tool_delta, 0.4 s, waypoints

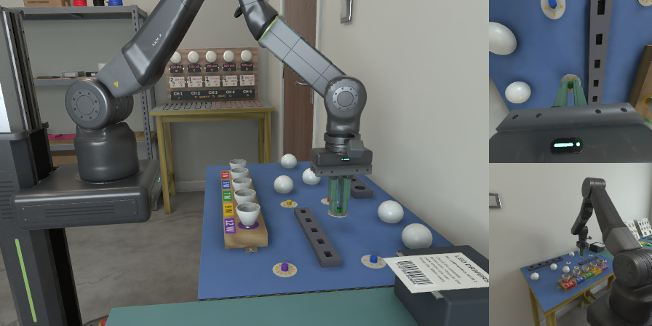R 187 300 679, 0 100 0, -100 0 -9, 11. Base. Camera 1148, -1 29 96, 100 2 0

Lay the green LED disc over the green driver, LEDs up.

R414611452500500500497 B500500500
